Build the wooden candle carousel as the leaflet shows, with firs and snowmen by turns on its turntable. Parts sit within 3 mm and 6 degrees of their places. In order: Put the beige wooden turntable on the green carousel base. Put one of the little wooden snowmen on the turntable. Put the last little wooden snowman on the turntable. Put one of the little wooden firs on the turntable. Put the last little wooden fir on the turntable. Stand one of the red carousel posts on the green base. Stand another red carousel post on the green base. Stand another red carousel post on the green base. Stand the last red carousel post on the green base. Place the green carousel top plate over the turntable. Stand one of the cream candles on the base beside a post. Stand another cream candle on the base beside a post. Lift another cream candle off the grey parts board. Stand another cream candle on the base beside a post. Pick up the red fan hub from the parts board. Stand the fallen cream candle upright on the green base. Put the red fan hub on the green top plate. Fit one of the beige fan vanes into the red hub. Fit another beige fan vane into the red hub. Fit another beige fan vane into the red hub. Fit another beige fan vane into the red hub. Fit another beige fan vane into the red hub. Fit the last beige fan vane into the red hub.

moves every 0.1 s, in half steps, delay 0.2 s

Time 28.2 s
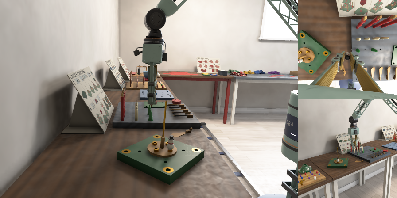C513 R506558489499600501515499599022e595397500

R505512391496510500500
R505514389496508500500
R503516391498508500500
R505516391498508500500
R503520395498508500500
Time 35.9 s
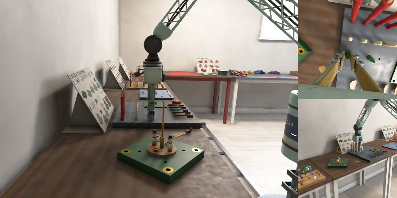C513 R505583512500600500496500600021e584410513

R500500500500500500492
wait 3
R500496500
R500486500
R498472496500498500500
R489458487500496500500
R475452472500494500500
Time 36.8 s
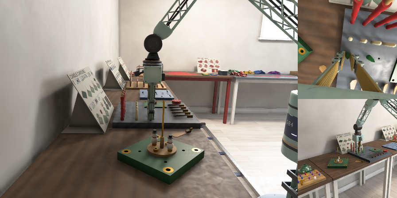C513 R505580511500600500495500600021e585408513

R459456452502488498500
R445466433502484498500
R439474418502480500500
R438478410500478502500
R442480407500474502500
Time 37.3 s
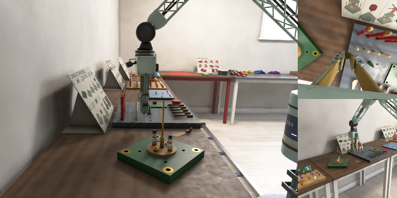C513 R494569497501600501483499599021e584410504

R450482405500472502500
R461484397500472504500
R475484394498472504500
R489486393498470504500
R507486393500470502500
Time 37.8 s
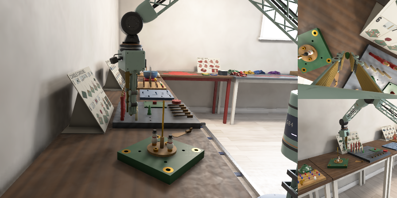C513 R482563471500600503459498591021e581418489

R527488393500470502500
R540492397500472502500
R552492404498472500500
R561498411498474498500
R568506415500476498500
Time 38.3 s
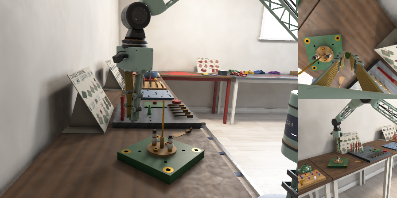C513 R489561444497600504436496577021e587415473

R568514421500478498500
R565524431500482498500
R555538446498486498500
R535546466498490498500
R516544484498492498500
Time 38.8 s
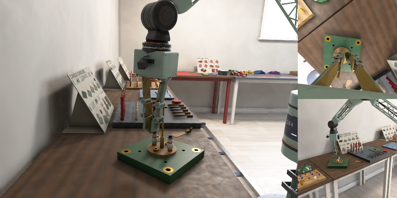C513 R506566424496600504423495563021e595411460

R506532495
R502520500
R500506500
hold
hold
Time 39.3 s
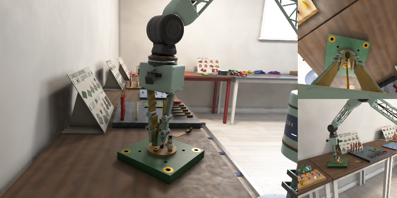C513 R509573422497600503421496561021e594414458

hold
R498502502
R496504504498500496500
R494506505495500492500
R496508502495500494500
R500510500
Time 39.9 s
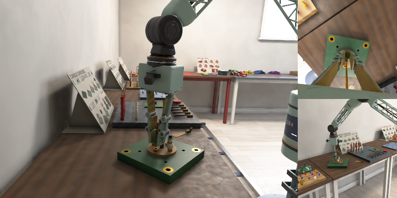C513 R508574422499600502421498561021e592415459

R502510500
R500510500
R500510498
R500510500
R500508500
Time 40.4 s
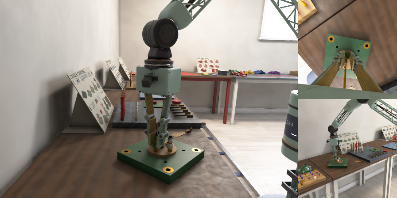C513 R508576422500600501421500561021e591417459

R500506500
R500504500
hold
hold
R500502500500500500512
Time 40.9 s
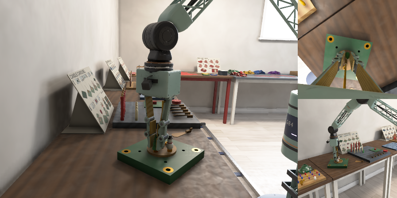C513 R508578422500600501421500561021e590417459

hold
hold
hold
R500496500
R500486500
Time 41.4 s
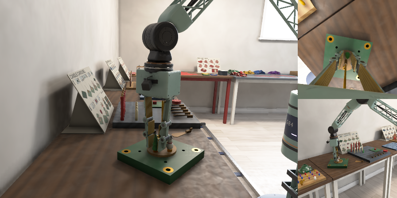C513 R508578422500600501421500561033e590418459

R500472500
R500456500
R500446500
R500440500
R500436500
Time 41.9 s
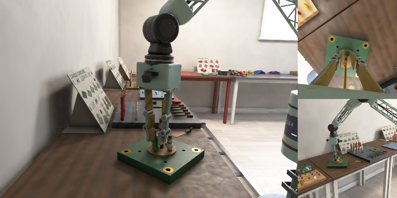C513 R508569422500600500421499561033e593413461

R500422500
R500406500
R500394500500504498500
R500398502500506498500
R499414510500508498500
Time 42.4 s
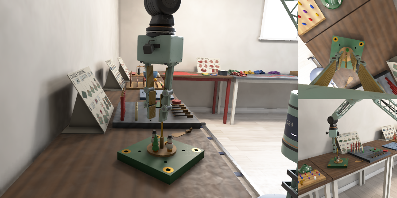C513 R508547422499600500421499562033e601402464

R498432522502510498500
R497462545502512498500
R497486569500514498500
R495508591500516498500
R495520603500520498500
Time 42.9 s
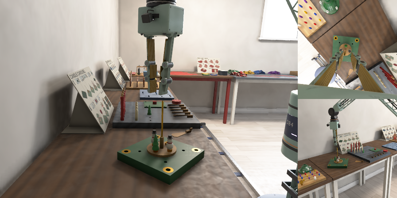C513 R508532432500600500428500569033e606394471

R497526609500522498500
R497526611502522500500
R495526609502524500500
R495528607502526500500
R495530609502526500500
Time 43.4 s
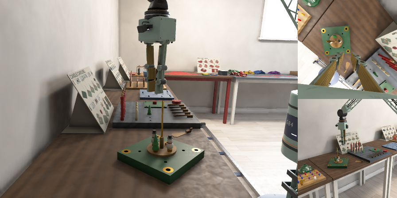C513 R507538460500600499443501582033e604391486

R497528609502524500500
R497528609502524500500
R497528607504526502500
R497530607504526502500
R495532607504524500500
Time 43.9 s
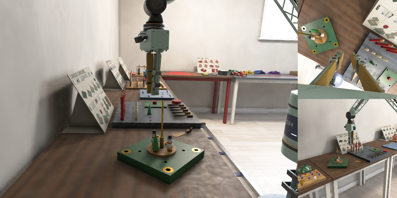C513 R506546489500600499464501593033e600392501

R495532609502522500500
R495534607502522502500
R497534607502520502500
R497538603504518500500
R498542595504516500500
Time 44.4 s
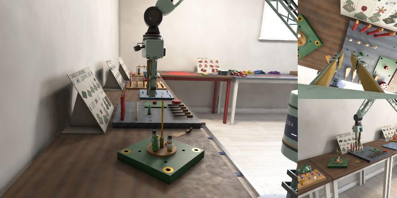C513 R505555518500600499485501599033e596395517

R498546581502512502500
R498552557502508502500
R497556532504506502500
R499558510
R500558502
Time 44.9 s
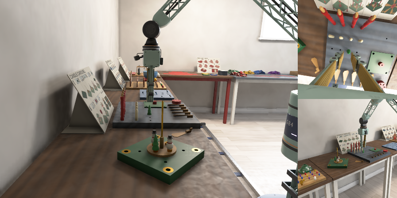C513 R504568537500600499495501600033e590403528

R500556498
R500550498
R500538498
R498522498
R500508500
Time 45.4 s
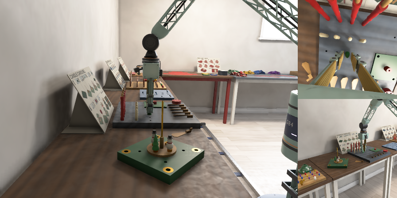C513 R504581537500600500495500600033e585409528

R502502500
hold
hold
R500500500500500500481
hold
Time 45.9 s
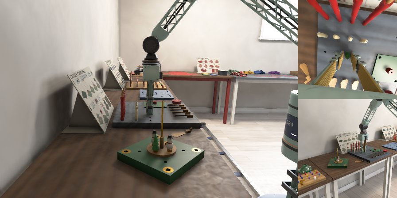C513 R504582537500600500495500600033e584411528

hold
hold
R500498500
R500488500500500500492
R500476498
R501462490500498500500
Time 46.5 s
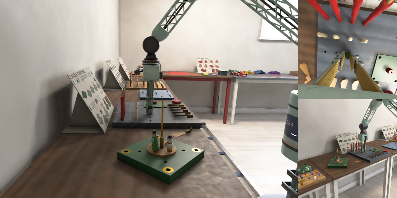C513 R504582537500600500495500600021e584410528

R503454476500496498500
R509456449500492498500
R512466424500488498500
R514476406500484500500
R514480400500482498500
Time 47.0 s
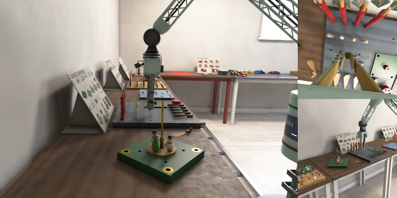C513 R505572529500600500491500600021e589403522

R513484396498480498500
R515488396498478498500
R517488396498478498500
R515490396498476498500
R515492396498476498500
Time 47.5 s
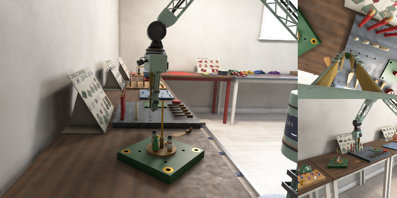C513 R509567502500600501473499596021e593399505

R515494396498476500500
R515494396498476500500
R515494396496476500500
R513496396496478498500
R513498396498478498500
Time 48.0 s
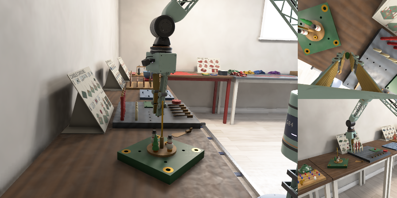C513 R513565474499600502452498588021e597398488

R515502396498480498500
R518506398498482500500
R515510408496486500500
R512516420496488500500
R508526443496492500500
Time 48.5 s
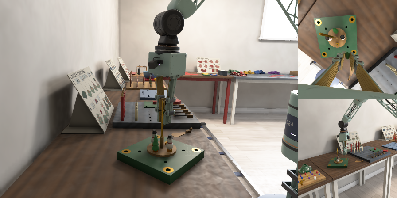C513 R517566446500600502437498577021e599401472

R504530463498494500500
R500526484
R500518496
R500508500
hold
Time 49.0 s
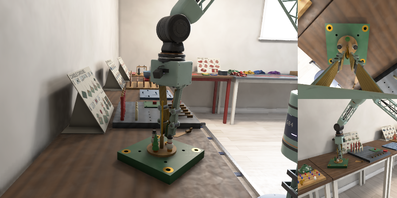C513 R519572435500600501432499574021e597405466

hold
hold
R500502500
R500506500502500498500
R500508498
R500510498502500498500
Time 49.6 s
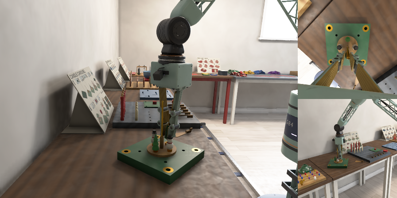C513 R519573435500600501432499574021e597405467

R502510500
R500510500
R500510500
R500510500
R502510500
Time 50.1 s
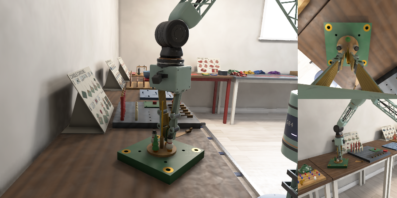C513 R519575435501600502432500574021e595408466

R500508500
R500506500
hold
hold
R500500500500500500510
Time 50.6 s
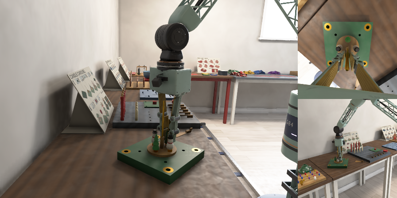C513 R519578435501600502432500574021e594409465

R500500500500500500507
hold
hold
hold
R500490500
